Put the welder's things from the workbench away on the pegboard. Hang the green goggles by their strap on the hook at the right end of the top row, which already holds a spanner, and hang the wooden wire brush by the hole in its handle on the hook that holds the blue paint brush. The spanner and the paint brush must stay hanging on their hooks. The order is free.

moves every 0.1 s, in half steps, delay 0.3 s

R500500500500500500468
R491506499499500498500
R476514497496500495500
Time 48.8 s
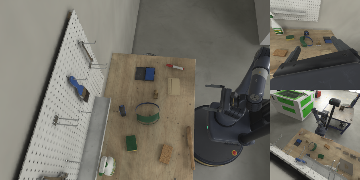C566 R575770353410534528514462591110e666765410

R457526490493502490500
R435538485489502485500
R417548482486502481500
R411554481485502479500
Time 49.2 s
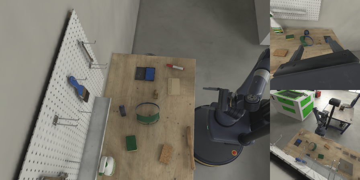C566 R572772353411536528514464592082e671764405

R406558481485502478500
R406556479483502478500
R408554478483502480500
R410554480483502480500
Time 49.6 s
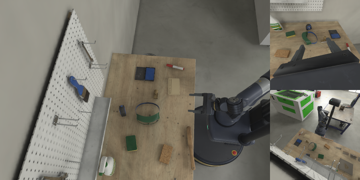C566 R554783349418551525512472595078e675754380

R410558480483502478500
R410560480483502478500
R413564481485502478500
R417566482485502479500
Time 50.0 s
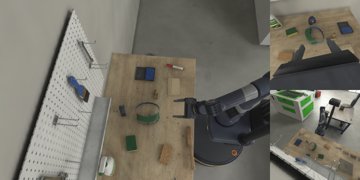C566 R534795345428566519510482598078e657744363

R426574483483502480500
R440580487483502480500
R458572494487502485500
R477554499493502492500
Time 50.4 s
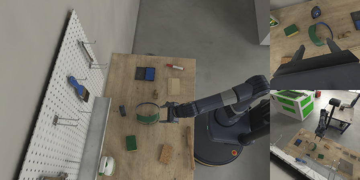C566 R517807341439578513510491599078e633742354

R492530500497500497500
hold
hold
R502498501
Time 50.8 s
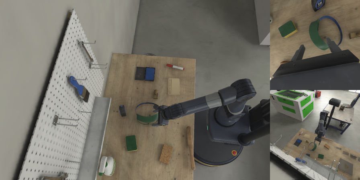C566 R507823340448585506511499599078e616745351

hold
hold
hold
hold
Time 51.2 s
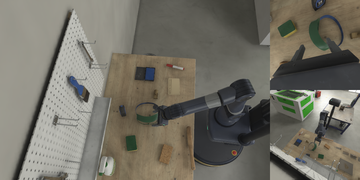C566 R507823340448585506511500599078e615745351

R503498503
hold
hold
hold
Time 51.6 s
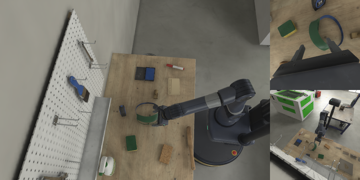C566 R507823340448585506511500599078e615745351

R491504505
R480512508
R466524513
R458534513
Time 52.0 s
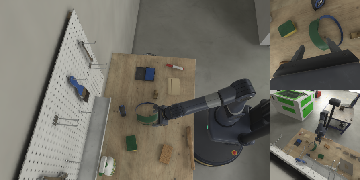C566 R507823340448585506511500599078e615745351

R459544510
R466550506
R475544506
R480534504
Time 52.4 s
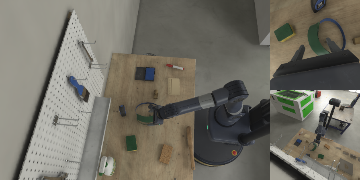C566 R499829342449586506511500599078e608747350

R486526502
R490520501
R496508501
R501502502
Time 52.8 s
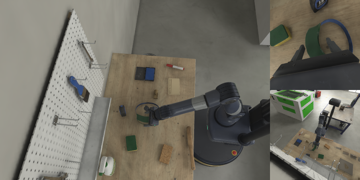C566 R494839343449586506511500599078e599751350

hold
hold
R500498500500500500460
R500498500500500500460
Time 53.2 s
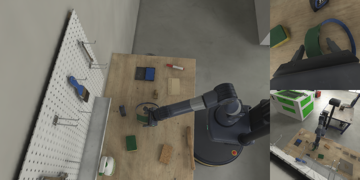C566 R492841343448585506511500599078e597752349

R502498501500500500460
R502498501500500500460
R502498501500500500460
R502500501500500500460
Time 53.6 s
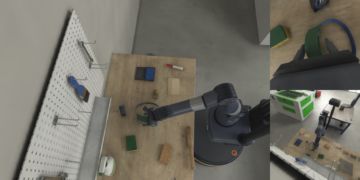C566 R492841343449586506511500599064e597752349

R502500501498500501490
R501500502498500501490
R500500500500500500490
hold
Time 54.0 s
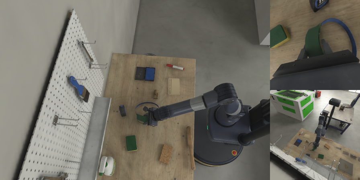C566 R492841343448585506511499599046e597752349

hold
R502500501
hold
hold
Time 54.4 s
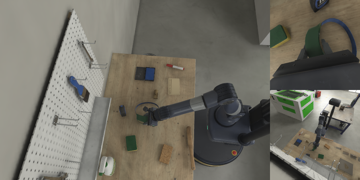C566 R492841343448585506511499599046e597752349

hold
R501498502
R501490502e498490501
R501476502e498476501
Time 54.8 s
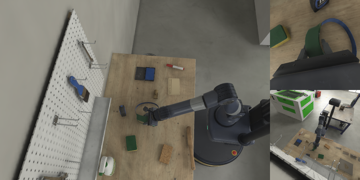C566 R492841343448585506511499599046e597752349

R502462501e500464500
R502454501e502458501
R502444501e504456501
R502446501e504458501
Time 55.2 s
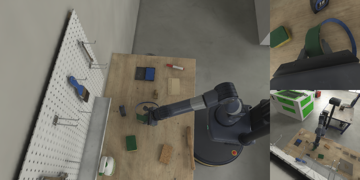C566 R492837343448585506511499599046e597750349

R502458501e500460500
R502460499e498460501
R502460499e498460501
R502458501e500460500
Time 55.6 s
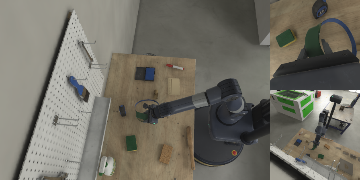C566 R492826343448585506511499599046e598740349

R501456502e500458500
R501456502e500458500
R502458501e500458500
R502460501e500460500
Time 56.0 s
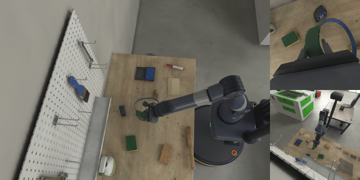C566 R492818343448585506511499599046e597731349

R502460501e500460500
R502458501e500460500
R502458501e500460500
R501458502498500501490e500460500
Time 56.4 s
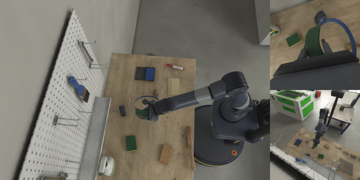C566 R492809343448585506511499599046e597722349

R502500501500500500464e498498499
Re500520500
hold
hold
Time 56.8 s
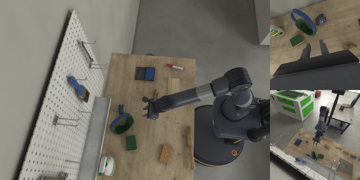C566 R492801343448585506511500599033e597713350

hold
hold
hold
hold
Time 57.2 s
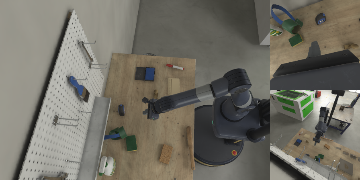C566 R492803343448585506511499599000e598716349

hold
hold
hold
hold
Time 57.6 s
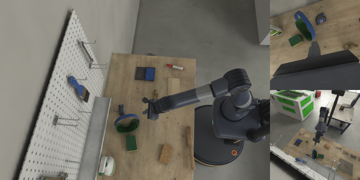C566 R492803343448585506511499599000e598716349

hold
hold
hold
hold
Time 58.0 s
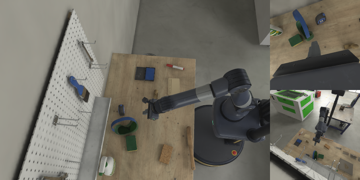C566 R493803343448585506511499599000e598716349

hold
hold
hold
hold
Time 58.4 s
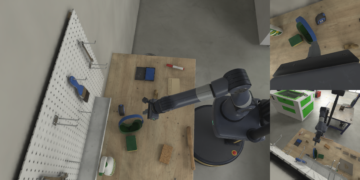C566 R493803343448585506511499599000e598716349

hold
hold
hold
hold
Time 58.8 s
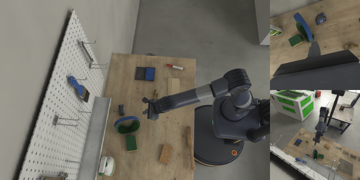C566 R493803343448585506511499599000e598716349

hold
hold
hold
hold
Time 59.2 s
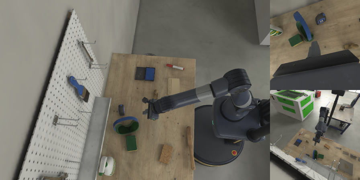C566 R493803343448585506511499599000e598716349

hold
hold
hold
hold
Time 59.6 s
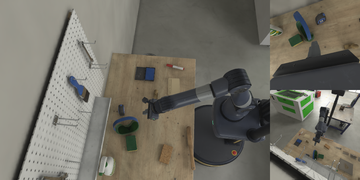C566 R493803343448585506511499599000e598716349

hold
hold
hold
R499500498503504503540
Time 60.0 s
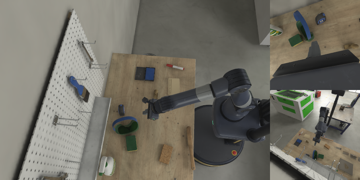C566 R493803343448585506511499599000e598716349

R496502495506508506540
R495506489511516509540
R491506484515522514536
R490506480518526517500
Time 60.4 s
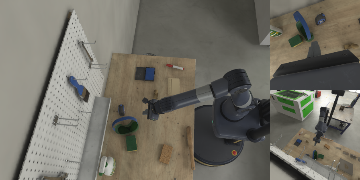C566 R492803343447585509513498599004e598716349

R490506480518526517500
R489506478518526517500
R492508480518528517500
R491506478519528519500
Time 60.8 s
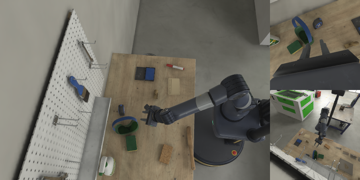C566 R490805339443577527530489595040e595718343

R492506480519526519500
R494508479518526517500
R494508479518526517500
R494508481518528517500
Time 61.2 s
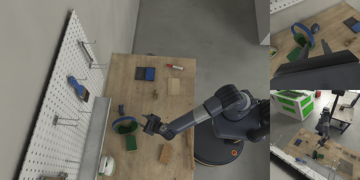C566 R488807334441565549550481584044e589724334

R495510483518528517500
R495514483518526517500
R495516485519526519500
R496518489518526517500
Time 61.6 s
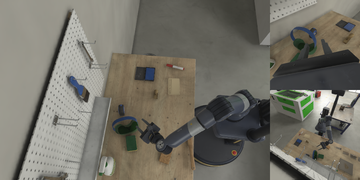C566 R486810329447549569569478569044e581734324

R497520490518526517500
R498522494520526517500
R499524498520526517500
R499524504518526517500
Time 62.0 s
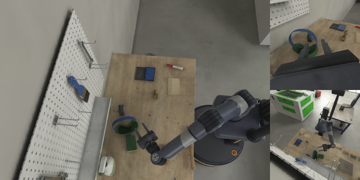C566 R484813326457533584584479551044e572749315

R500522506515524516500
R502520508512518511500
R502514506508510506500
R501508504
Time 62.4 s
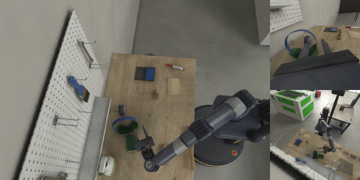C566 R483819326472515595594484530044e565769309

hold
hold
R500500513
R499502523
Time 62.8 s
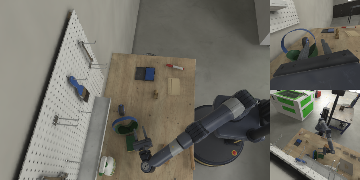C566 R483822326478510597596486523044e562781308

R495504533
R492504536501500498500
R491506540
R493506540
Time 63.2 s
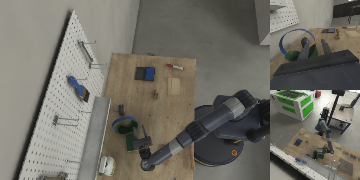C566 R483822329478510597596486523044e561780309

R494504533502498499500
R496502526
R498502515
hold
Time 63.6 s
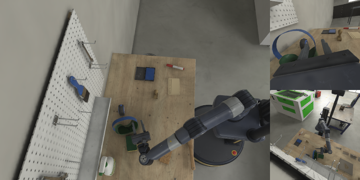C566 R481824337478509597596485523044e560778313

hold
hold
R502498501500500500460
R502498501500500500460
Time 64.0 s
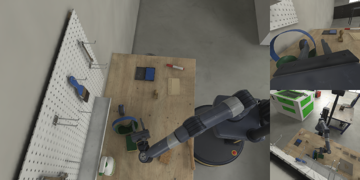C566 R480825340477508597596484524044e559778315

R502498501500500500460
R503498503500500500466
hold
hold
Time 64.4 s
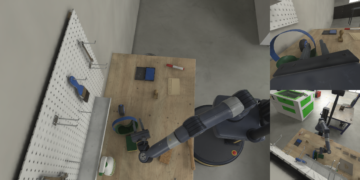C566 R480825340477508597596484524029e559778315

hold
hold
R502500501
hold
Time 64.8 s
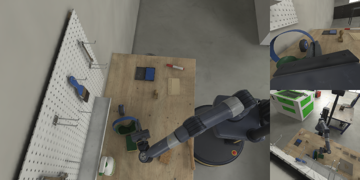C566 R480824340477508597596485524004e559777315

hold
hold
R504490501e500492500
R502474501e500476500
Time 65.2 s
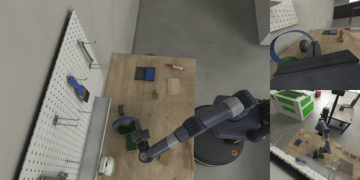C566 R480824340477508597596485524004e559777315

R503462503e500464500
R503462503e500464500
R502472501e498474499
hold
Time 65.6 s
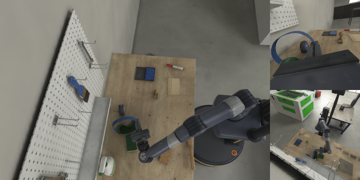C566 R480821340477508597596484524003e559775315

hold
hold
hold
hold
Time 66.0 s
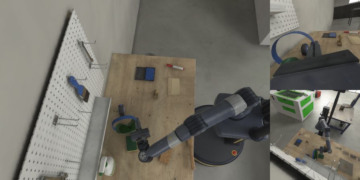C566 R480816340477508597596484524003e559769315

R506482505500498500500
R508466506500494500500
R505444509499482498500
R500430513501472496500
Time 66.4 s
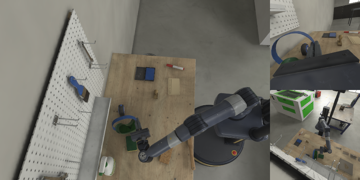C566 R480816340477508597596484524003e559769315

R500416519497466497500
R498410526494464500500
R496404535491466505500
R491404540488468508500
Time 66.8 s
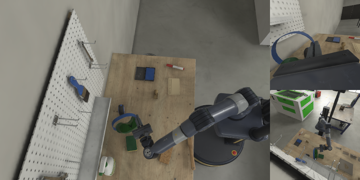C566 R480806341465508593592482535003e563753317

R489404545486468509500
R488402550486470510500
R489406554487474512500
R488406556486476515500
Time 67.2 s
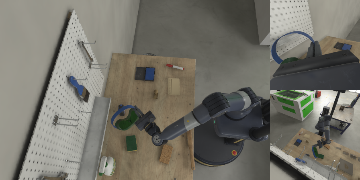C566 R478783349440513579578489562003e575729327

R489406558488476514500
R489406558490476516500
R491408559490478516500
R492406561492478515500
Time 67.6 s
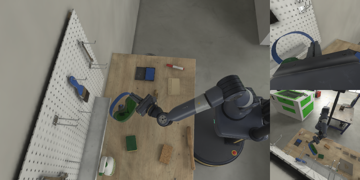C566 R476765359426514565566502575003e589713341

R493404559495478512500
R495404558497480511500
R497404559499480511500
R499406559501480510500
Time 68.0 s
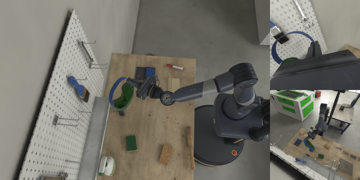C566 R473743373413508549549514586003e600706351

R497404559503482510500
R493408559504482507500
R486410557506482505500
R477412555507482504500
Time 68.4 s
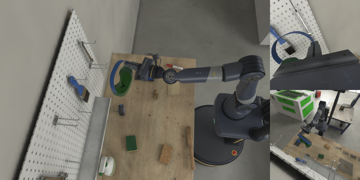C566 R472722386406501535535517592003e608703357

R457422545511480503500
R441434533513480500500
R448460520508488498500
R464482511504496499500
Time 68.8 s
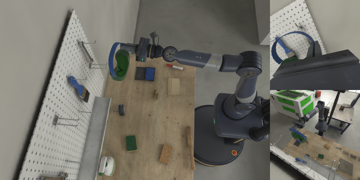C566 R468703398402496521520513597003e608703363

R482490501
hold
R504496499
hold
